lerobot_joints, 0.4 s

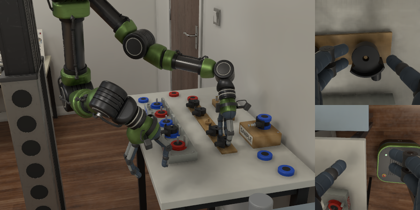R joints 75 -19 131 47 -98 114, 246 -451 971, 13 2 -99, -99 -8 -13, 62, tips 0 -40 146, 12 39 147, -12 39 147. L joints -34 40 42 39 -67 106, 573 -192 887, 0 0 -100, -14 -99 0, 55, tips 0 37 145, 12 -35 146, -12 -35 147. Torso joints 712. Base. Camera 108 -1292 1510, 18 91 -39, 98 -20 -3
{"right_j1.pos": 75.0, "right_j2.pos": -18.6, "right_j3.pos": 131.2, "right_j4.pos": 47.5, "right_j5.pos": -98.0, "right_j6.pos": 113.5, "right_grip.pos": 49, "right_thumb_x.pos": 0.0, "right_thumb_y.pos": -40.5, "right_thumb_z.pos": 146.0, "right_index_x.pos": 11.5, "right_index_y.pos": 38.7, "right_index_z.pos": 146.8, "right_middle_x.pos": -11.5, "right_middle_y.pos": 38.9, "right_middle_z.pos": 146.8, "left_j1.pos": -34.3, "left_j2.pos": 40.4, "left_j3.pos": 42.1, "left_j4.pos": 38.6, "left_j5.pos": -67.5, "left_j6.pos": 105.6, "left_grip.pos": 43, "left_thumb_x.pos": 0.0, "left_thumb_y.pos": 36.5, "left_thumb_z.pos": 145.1, "left_index_x.pos": 11.5, "left_index_y.pos": -35.3, "left_index_z.pos": 146.4, "left_middle_x.pos": -11.5, "left_middle_y.pos": -35.5, "left_middle_z.pos": 146.7, "t1.pos": 712.4, "forward.pos": 0.0, "left.pos": 0.0, "turn_left.pos": 0.0}

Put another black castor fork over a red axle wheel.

{"right_j1.pos": 75.1, "right_j2.pos": -18.7, "right_j3.pos": 131.2, "right_j4.pos": 47.5, "right_j5.pos": -98.0, "right_j6.pos": 113.5, "right_grip.pos": 50, "right_thumb_x.pos": 0.0, "right_thumb_y.pos": -40.9, "right_thumb_z.pos": 146.0, "right_index_x.pos": 11.5, "right_index_y.pos": 38.6, "right_index_z.pos": 146.8, "right_middle_x.pos": -11.5, "right_middle_y.pos": 38.6, "right_middle_z.pos": 146.8, "left_j1.pos": -34.3, "left_j2.pos": 41.0, "left_j3.pos": 39.4, "left_j4.pos": 39.2, "left_j5.pos": -65.8, "left_j6.pos": 104.1, "left_grip.pos": 44, "left_thumb_x.pos": 0.0, "left_thumb_y.pos": 36.4, "left_thumb_z.pos": 145.2, "left_index_x.pos": 11.5, "left_index_y.pos": -35.7, "left_index_z.pos": 146.5, "left_middle_x.pos": -11.5, "left_middle_y.pos": -35.4, "left_middle_z.pos": 146.8, "t1.pos": 712.4, "forward.pos": 0.1, "left.pos": 0.1, "turn_left.pos": 0.0}
